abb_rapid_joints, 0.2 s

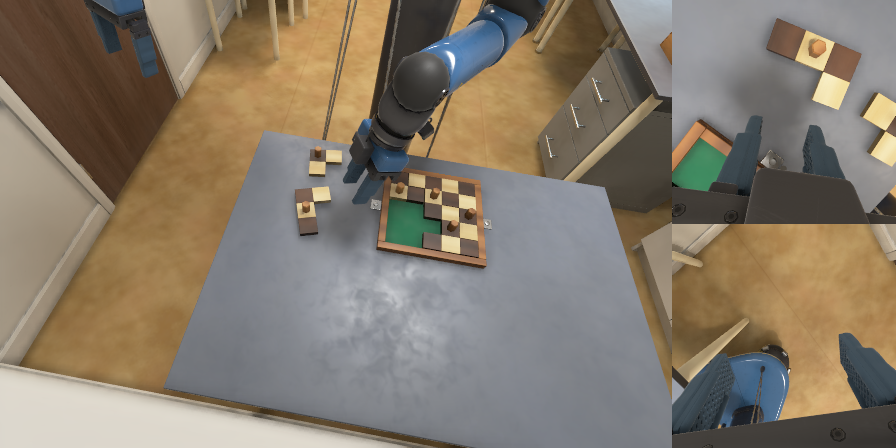R joints 19 7 109 0 -108 164, 471 -350 171, 14 -4 -99, -5 -100 4, 94. L joints -8 -10 110 9 -84 -30, 421 134 79, 24 -19 -95, -61 -79 0, 40. Torso joints 826. Base. Camera 780 282 580, -46 -23 -86, -54 84 6
T_ROB_R: MoveAbsJ [19.1,6.7,109.5,0.3,-107.8,164.0], vmax, fine, tool0;
T_ROB_R: g_MoveTo 94.0;
T_ROB_L: MoveAbsJ [-7.8,-10.5,109.8,8.9,-83.9,-29.7], vmax, fine, tool0;
T_ROB_L: g_MoveTo 39.6;
Set_torso [826.4];
Set_base [0.0,0.0,0.0];

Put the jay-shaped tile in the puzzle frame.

T_ROB_R: MoveAbsJ [19.1,6.7,109.4,0.3,-107.7,163.9], vmax, fine, tool0;
T_ROB_L: MoveAbsJ [-15.0,-7.4,106.6,4.2,-81.4,-13.5], vmax, fine, tool0;
Set_base [-0.1,-0.1,0.0];
